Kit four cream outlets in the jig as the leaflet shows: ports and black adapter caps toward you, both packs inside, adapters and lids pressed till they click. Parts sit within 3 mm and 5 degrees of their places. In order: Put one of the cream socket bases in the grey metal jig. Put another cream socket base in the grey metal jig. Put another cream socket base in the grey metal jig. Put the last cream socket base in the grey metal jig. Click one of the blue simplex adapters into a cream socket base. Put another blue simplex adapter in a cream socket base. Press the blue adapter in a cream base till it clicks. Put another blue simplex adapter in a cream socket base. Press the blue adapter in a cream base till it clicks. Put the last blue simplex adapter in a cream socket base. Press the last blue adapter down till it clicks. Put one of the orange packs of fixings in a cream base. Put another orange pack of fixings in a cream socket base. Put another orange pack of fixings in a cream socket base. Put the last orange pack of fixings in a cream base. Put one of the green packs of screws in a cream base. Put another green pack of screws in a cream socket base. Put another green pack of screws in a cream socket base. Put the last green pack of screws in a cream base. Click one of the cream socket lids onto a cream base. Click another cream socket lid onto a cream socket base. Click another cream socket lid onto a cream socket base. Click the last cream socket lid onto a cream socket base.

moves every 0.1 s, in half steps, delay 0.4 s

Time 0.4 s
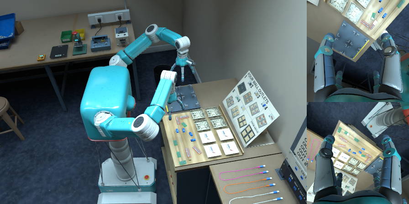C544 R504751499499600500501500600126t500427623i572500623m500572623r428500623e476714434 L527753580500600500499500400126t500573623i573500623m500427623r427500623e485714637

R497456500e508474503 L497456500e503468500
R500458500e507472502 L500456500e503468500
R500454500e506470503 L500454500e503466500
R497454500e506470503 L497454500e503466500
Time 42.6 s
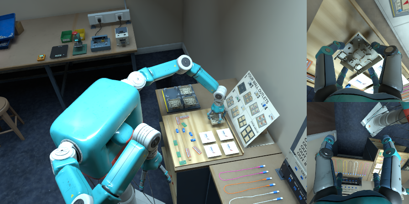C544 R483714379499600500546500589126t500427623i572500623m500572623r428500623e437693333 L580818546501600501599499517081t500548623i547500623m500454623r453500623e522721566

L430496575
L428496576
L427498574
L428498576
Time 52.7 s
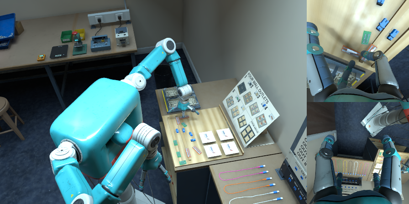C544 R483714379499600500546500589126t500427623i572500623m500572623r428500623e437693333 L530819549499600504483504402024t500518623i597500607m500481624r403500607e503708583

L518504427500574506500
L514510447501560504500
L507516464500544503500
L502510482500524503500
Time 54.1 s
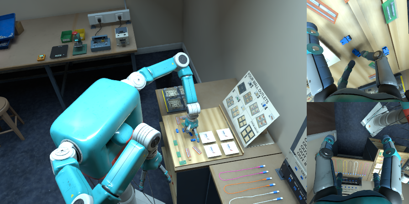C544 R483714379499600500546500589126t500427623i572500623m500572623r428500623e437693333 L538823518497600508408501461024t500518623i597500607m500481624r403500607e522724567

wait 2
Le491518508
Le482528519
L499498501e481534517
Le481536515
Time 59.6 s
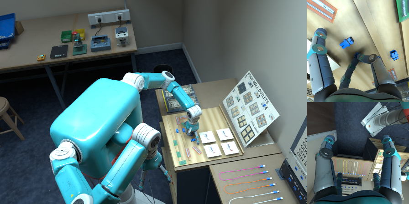C544 R483714379499600500546500589126t500427623i572500623m500572623r428500623e437693333 L540830518497600508408501462000t500507622i585500616m500494622r415500616e500762572

L498444534500482500500i497500502r503500502
L497458568500470500500i496500502r503500502
L496474593500460497500i496500502r504500502e456452556
L494488606500458497500e446454554
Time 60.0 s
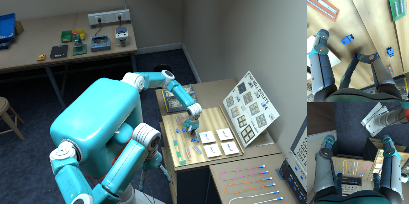C544 R483714379499600500546500589126t500427623i572500623m500572623r428500623e437693333 L540823519497600508409501459000t500507622i582500618m500494622r418500618e500759574

L495494607500458497500i497500502r504500502e445456547
L495496607500458497500e447458540
L493498609500458497500e446462536
L495498610499456496500e448468529
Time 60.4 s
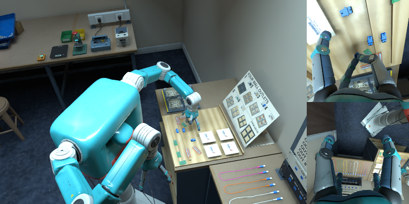C544 R483714379499600500546500589126t500427623i572500623m500572623r428500623e437693333 L539817535497600507421502439000t500507622i578500620m500494622r422500620e495751583

L495496610500456494500e446474524
L493496609500458494500
L494498606499458493500
L495498607499458493500
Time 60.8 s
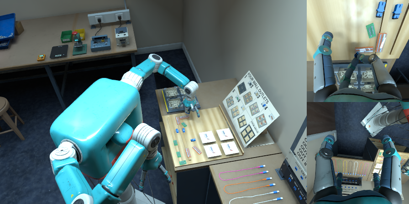C544 R483714379499600500546500589126t500427623i572500623m500572623r428500623e437693333 L538816558497600505444502417000t500507622i576500622m500494622r425500622e483741592

L493498609498458491500
L492498607498458491500
L492500607498458491500
L494506595496458490500e482522498
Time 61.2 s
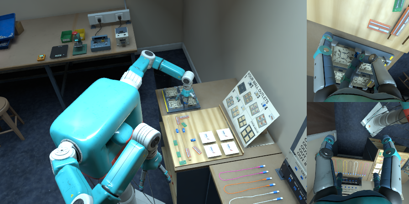C544 R483714379499600500546500589126t500427623i572500623m500572623r428500623e437693333 L537816585501600503478503402000t500507622i576500622m500494622r425500622e470737597

L495514578495460488500e485530495
L496524552495466491500
L499528531497476494500
L501518513500488497500
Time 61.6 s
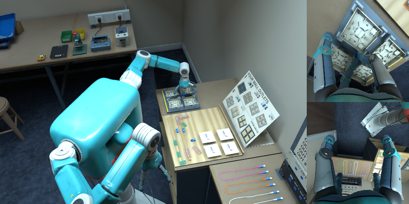C544 R483714379499600500546500589126t500427623i572500623m500572623r428500623e437693333 L536816605506600501507501400000t500507622i576500622m500494622r425500622e465737598

hold
hold
L497498500
hold
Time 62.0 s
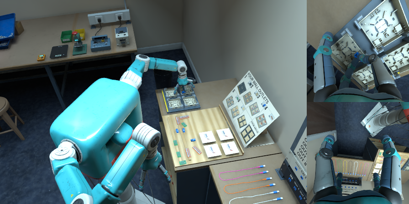C544 R483714379499600500546500589126t500427623i572500623m500572623r428500623e437693333 L536822615512599500529496404000t500507622i576500622m500494622r425500622e464744596

L499502501499502499500
L497508503
L496510501
L497506500499500501500
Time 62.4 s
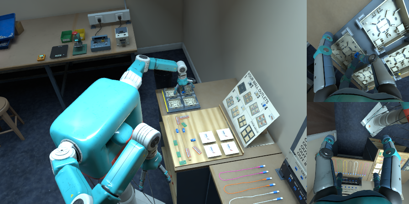C544 R483714379499600500546500589126t500427623i572500623m500572623r428500623e437693333 L536822615512599500529497404000t500507622i576500622m500494622r425500622e464744596

L497502503
L497500503500502500500
L497500500503510500500
L500500497504518502500
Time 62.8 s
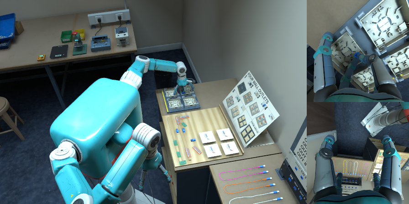C544 R483714379499600500546500589126t500427623i572500623m500572623r428500623e437693333 L535824616512599499528495404000t500507622i576500622m500494622r425500622e464745596

L499500496503520500500
L497500497503514500500
L497502500
L497502500500502500500
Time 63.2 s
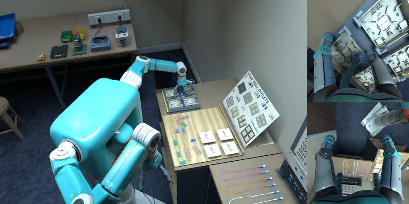C544 R483714379499600500546500589126t500427623i572500623m500572623r428500623e437693333 L535824616512599499523497403000t500507622i576500622m500494622r425500622e464745596

L497502500
L497502500
hold
L499502499
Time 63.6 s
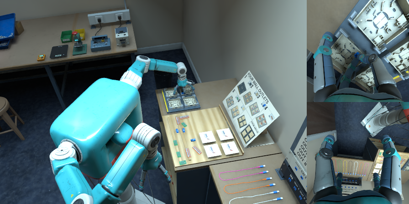C544 R483714379499600500546500589126t500427623i572500623m500572623r428500623e437693333 L535825615512599500515498401000t500507622i576500622m500494622r425500622e464745596

Lm500512492
L501498501m500512493
L501498501t500499502i521500487m500500503r479500487
hold
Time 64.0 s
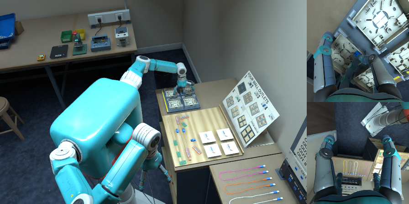C544 R483714379499600500546500589126t500427623i572500623m500572623r428500623e437693333 L535826615512599500515498401000t500505621i576500622m500497621r425500622e464745596

Lt500497501m500501501
Lt500496498i506500495m500506497
Lt500504500i502500498m500497500
Lt500504500i502500498r498500498
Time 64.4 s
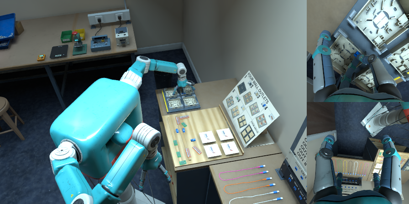C544 R483714379499600500546500589126t500427623i572500623m500572623r428500623e437693333 L535826615512599500515498401000t500506623i590500614m500495623r410500614e464746596

Lt500504500i502500498r498500498
Lt500504500i502500497m500497500r498500498
Lt500504500i502500498m500497500
Lt500505500
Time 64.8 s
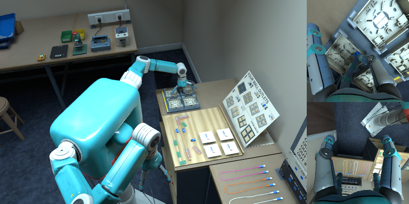C544 R483714379499600500546500589126t500427623i572500623m500572623r428500623e437693333 L535826615512599500515498401000t500507623i595500609m500495623r404500609e464746596

Lt500505500m500497500
Lt500505500m500497500r498500498
Lt500505500m500497500
Lt500505500m500497500
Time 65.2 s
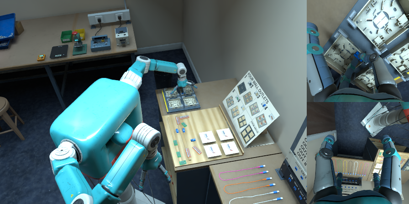C544 R483714379499600500546500589126t500427623i572500623m500572623r428500623e437693333 L535826615512599500515498401005t500511623i598500606m500493622r404500609e464746595

Lt500505500m500497500r498500498
Lt500507501m500497500
Lt500507502m500497500
Lt500502502m500494501r496500496
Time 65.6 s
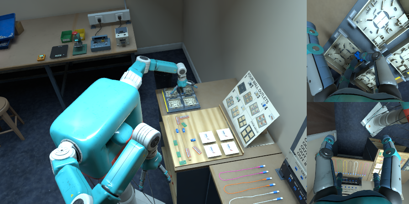C544 R483714379499600500546500589126t500427623i572500623m500572623r428500623e437693333 L535826615512599500515498401011t500514621i599500606m500489622r404500608e464746595

L499492501t500499501
L499488501t500497500
L498488507500500506500r499500499
L497492514501500513500
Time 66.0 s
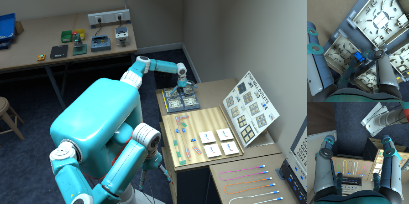C544 R483714379499600500546500589126t500427623i572500623m500572623r428500623e437693333 L535826615512599500515498401021t500521623i599500606m500486622r403500608e464746595

L496496517501500516500
L495500515499500514500
L497506508500500508500
L500510503
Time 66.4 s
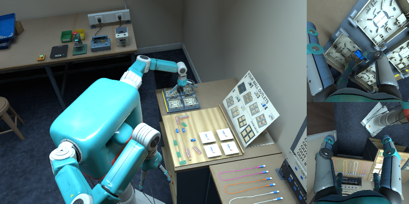C544 R483714379499600500546500589126t500427623i572500623m500572623r428500623e437693333 L535824617507600500515499401023t500519623i599500606m500482623r400500605e467744596

L499514501
L500514500
L499518501t500501501
L497522503t500503502
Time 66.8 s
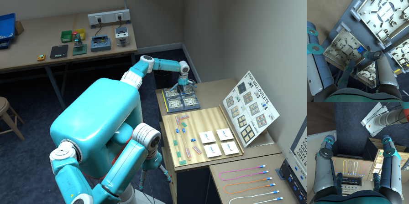C544 R483714379499600500546500589126t500427623i572500623m500572623r428500623e437693333 L534826619500600500515500401023t500518623i599500606m500482623r400500605e471745594

Lt500505504
L497520506t500507505
Lt500509506
Lt500512506
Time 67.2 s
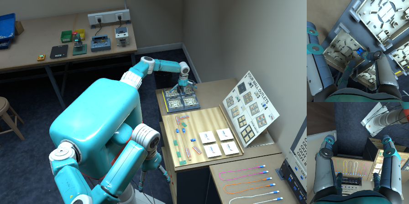C544 R483714379499600500546500589126t500427623i572500623m500572623r428500623e437693333 L535827618501600499515499401021t500516621i599500606m500482623r400500605e472746594

Lt500513506
Lt500514505
L497522503t500515504
L497506503t500515503
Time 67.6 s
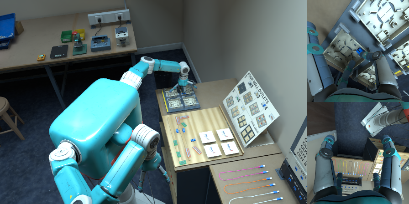C544 R483714378499600500546500589126t500427623i572500623m500572623r428500623e437693333 L535826618501600499514499401021t500516623i599500606m500482623r400500605e472746594

L497486500501496501500t500514502
L498470486501484501500t500510500
L499462469501468499500t500500497e480480510
L495470447501448499500t500492498e473488509
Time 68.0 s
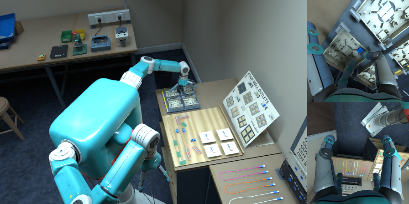C544 R483714379499600500546500589126t500427623i572500623m500572623r428500623e437693333 L534826619501600499515499401023t500518624i599500606m500482623r400500605e472746594

L496482433500434500500t500491499
L495490426499428501500t500493500
L495494423500428500500
L494496422500428500500
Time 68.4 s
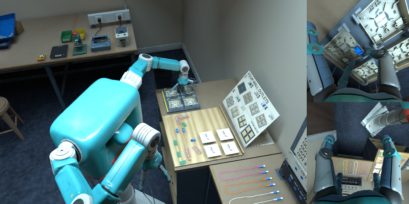C544 R483714379499600500546500589126t500427623i572500623m500572623r428500623e437693333 L534820612501600500538500407030t500525623i599500606m500482623r400500605e467742596

L495498423499426501500e492524494
L496500425499426501500e493528493
L495498423499426499500e495528491
L494498422500426500500
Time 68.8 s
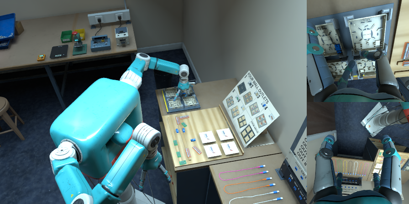C544 R483714379499600500546500589126t500427623i572500623m500572623r428500623e437693333 L533819595501600500580500440023t500519623i599500606m500482623r400500605e464742597

L495498423500428500500
L495500423499428501500
L495498423499426501500
L495498423500426500500
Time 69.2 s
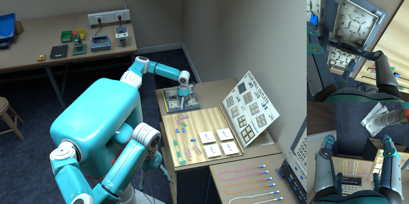C544 R483714379499600500546500589126t500427623i572500623m500572623r428500623e437693333 L532819581501600500599499484023t500518623i599500606m500482623r400500605e462746596

L494498425500428500500
L494498425499428501500e507560464
L495498423497426500500
L495500423500428500500
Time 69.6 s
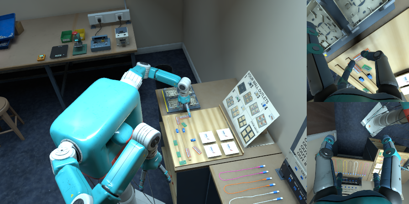C544 R483714379499600500546500589126t500427623i572500623m500572623r428500623e437693333 L531819561501600500589499545023t500518623i599500606m500482623r400500605e464757591

L495500423500428500500e520546460
L496502430499426501500e527522476
L496506442499428501500e530506489
L496510460500442500500e523502493
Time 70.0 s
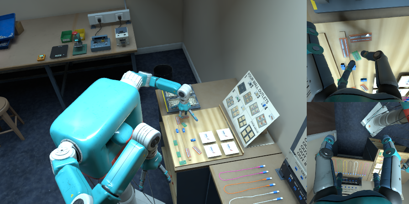C544 R483714379499600500546500589126t500427623i572500623m500572623r428500623e437693333 L530819545501600500553499585023t500518623i599500606m500482623r400500605e467770582

L497514473500460500500e508510488
L498508486499478501500
hold
hold
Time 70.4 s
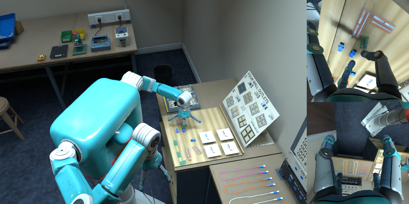C544 R483714379499600500546500589126t500427623i572500623m500572623r428500623e437693333 L529821532501600500505499600023t500518623i599500606m500482623r400500605e472773578

hold
Lt500510500m500492500
hold
Lm500491500
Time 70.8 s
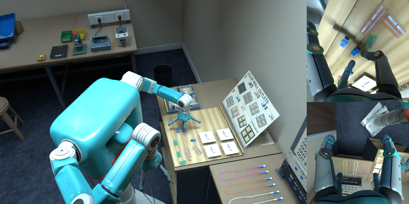C544 R483714379499600500546500589126t500427623i572500623m500572623r428500623e437693333 L529823530500600500495500600023t500518623i599500606m500482623r400500605e472774576

hold
hold
hold
hold
hold
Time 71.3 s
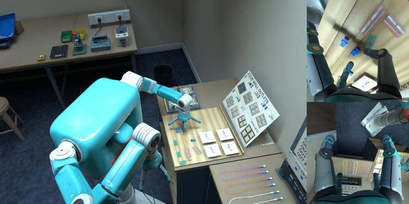C544 R483714379499600500546500589126t500427623i572500623m500572623r428500623e437693333 L529823530500600500495500600039t500528623i599500606m500475623r400500605e472774576

hold
L499486501
L499474501500502500500
L497480500500516500500
L494492497500534500500
L492498500500554500500
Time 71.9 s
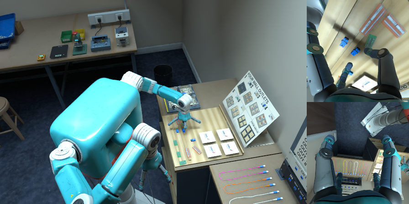C544 R483714379499600500546500589126t500427623i572500623m500572623r428500623e437693333 L529822530500600500495500600043t500528623i599500606m500472623r400500605e472774576

L492498500500568500500
L490498498500574500500
L489498497500574500500
L490496498500574500500
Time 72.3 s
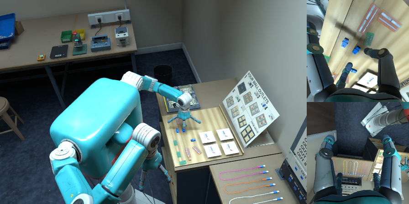C544 R483714379499600500546500589126t500427623i572500623m500572623r428500623e437693333 L528819530500600500520500598043t500528623i599500606m500472623r400500605e474770579

L492496500500574500500
L492498500500576500500
L490498498501576501500
L490498498501574501500
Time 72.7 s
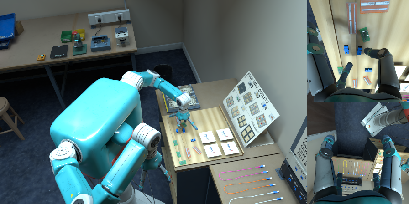C544 R483714379499600500546500589126t500427623i572500623m500572623r428500623e437693333 L526819529500600501564499577043t500528623i599500606m500472623r400500605e477765583

L490498498500574500500
L490496498499576501500
L490496498500576503500
L490498498501576501500
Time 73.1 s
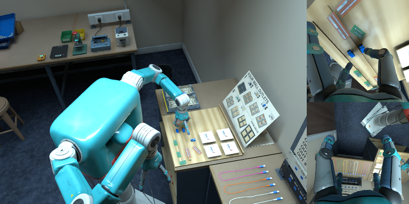C544 R483714379499600500546500589126t500427623i572500623m500572623r428500623e437693333 L524819529500600502595500530043t500528623i599500606m500472623r400500605e481757586

L492498497501574501500
L490498498501574501500
L490498498500576503500
L492498500500576503500
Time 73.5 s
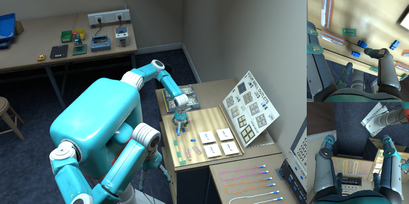C544 R483714379499600500546500589126t500427623i572500623m500572623r428500623e437693333 L522819529499600503594502466043t500528623i599500606m500472623r400500605e486749588

L490498498500576503500
L490498498500574503500
L490498498500574503500
L490500498500574503500
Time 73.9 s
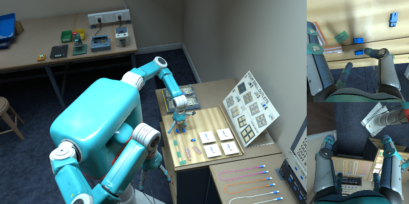C544 R483714379499600500546500589126t500427623i572500623m500572623r428500623e437693333 L520819528499600504561504421043t500528623i599500606m500472623r400500605e491743588

L492500500500574503500
L493500498500576503500
L492500497501576504500
L490502498501576504500
